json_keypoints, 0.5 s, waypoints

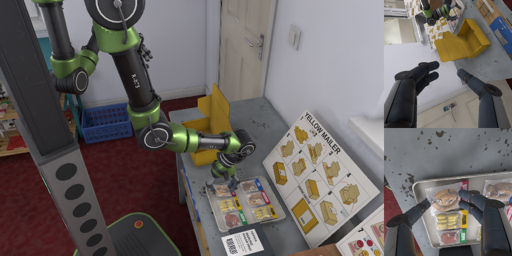R 360 -302 28, 4 -2 -100, 90 -43 5, 48, tips 0 -38 145, 12 28 146, -12 27 145. L 388 236 356, 36 -83 -42, -2 44 -90, 34, tips 0 26 145, 12 -25 147, -12 -25 147. Base. Camera -201 -859 977, 47 62 -63, 79 -62 -3
{"right": {"points": [355.0, -299.3, 147.4, 329.7, -287.3, 25.9, 391.1, -316.3, 29.2], "thumb": [0.0, -37.5, 144.7], "index": [11.5, 27.6, 145.5], "middle": [-11.5, 27.5, 145.2]}, "left": {"points": [345.1, 335.7, 405.7, 387.5, 247.4, 331.3, 388.8, 223.7, 379.9], "thumb": [0.0, 26.2, 145.4], "index": [11.5, -24.9, 146.9], "middle": [-11.5, -25.2, 146.9]}, "base": [0.0, 0.0, 0.000]}

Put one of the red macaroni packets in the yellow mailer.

{"right": {"points": [323.6, -284.4, 179.4, 356.0, -299.6, 63.9, 380.5, -311.3, 76.1], "thumb": [0.0, -17.3, 141.9], "index": [11.5, 7.6, 142.7], "middle": [-11.5, 7.1, 142.7]}, "left": {"points": [343.9, 335.9, 406.3, 386.4, 247.6, 331.9, 387.6, 223.8, 380.6], "thumb": [0.0, 25.9, 145.3], "index": [11.5, -24.4, 146.7], "middle": [-11.5, -24.5, 146.3]}, "base": [0.0, -0.1, 0.000]}
